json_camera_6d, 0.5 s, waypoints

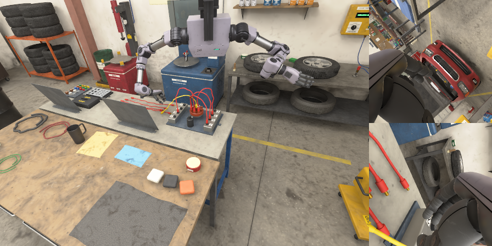R -191 -191 1711, 62 73 30, 39 -62 69, 23, tips 15 27 124, 22 65 126, 5 66 126, -11 40 66, -27 38 60. L 739 -272 1190, 98 -2 19, -12 -82 57, 96, tips 15 12 123, 26 -105 124, 5 -106 125, -16 -106 122, -40 -102 103. Base. Camera 1019, -8 -79 -61
{"right": {"position": [-0.191, -0.191, 1.711], "rotation": [-0.685, 0.307, 0.661, 0.386, -0.616, 0.687], "gripper": 0.023, "thumb": [0.015, 0.027, 0.124], "index": [0.022, 0.065, 0.126], "middle": [0.005, 0.066, 0.126], "ring": [-0.011, 0.040, 0.066], "little": [-0.027, 0.038, 0.060]}, "left": {"position": [0.739, -0.272, 1.190], "rotation": [-0.142, 0.579, 0.803, -0.121, -0.815, 0.566], "gripper": 0.096, "thumb": [0.015, 0.012, 0.123], "index": [0.026, -0.105, 0.124], "middle": [0.005, -0.106, 0.125], "ring": [-0.016, -0.106, 0.122], "little": [-0.040, -0.102, 0.103]}, "base": [0.000, 0.000, 0.000]}

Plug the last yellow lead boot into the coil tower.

{"right": {"position": [-0.211, -0.170, 1.720], "rotation": [-0.773, 0.271, 0.574, 0.310, -0.629, 0.713], "gripper": 0.030, "thumb": [0.015, 0.024, 0.124], "index": [0.022, 0.069, 0.126], "middle": [0.005, 0.069, 0.126], "ring": [-0.011, 0.040, 0.066], "little": [-0.027, 0.037, 0.059]}, "left": {"position": [0.739, -0.272, 1.190], "rotation": [-0.142, 0.579, 0.803, -0.121, -0.815, 0.566], "gripper": 0.096, "thumb": [0.015, 0.012, 0.123], "index": [0.026, -0.105, 0.124], "middle": [0.005, -0.106, 0.125], "ring": [-0.016, -0.106, 0.122], "little": [-0.040, -0.102, 0.103]}, "base": [0.000, 0.000, 0.001]}
